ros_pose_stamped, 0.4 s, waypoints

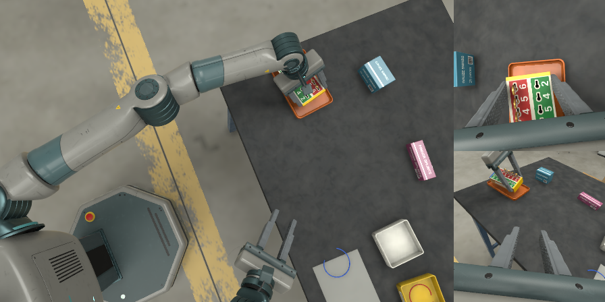R 663 -89 184, 67 46 -58, 57 -82 -1, 40. L 923 199 53, 34 -31 -89, -94 -15 -31, 80. Camera 569 43 1038, 5 10 -99, 91 -42 0
right_pose: {position: {x: 0.6633, y: -0.0890, z: 0.1842}, orientation: {x: -0.850, y: -0.263, z: -0.434, w: 0.139}}
right_gripper: {position: 0.0396}
left_pose: {position: {x: 0.9234, y: 0.1990, z: 0.0532}, orientation: {x: -0.722, y: 0.651, z: -0.237, w: 0.000}}
left_gripper: {position: 0.0798}

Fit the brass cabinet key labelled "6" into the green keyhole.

right_pose: {position: {x: 0.6632, y: -0.0890, z: 0.1844}, orientation: {x: -0.850, y: -0.263, z: -0.434, w: 0.139}}
left_pose: {position: {x: 0.9244, y: 0.2000, z: 0.0359}, orientation: {x: -0.720, y: 0.653, z: -0.235, w: 0.002}}
left_gripper: {position: 0.0696}
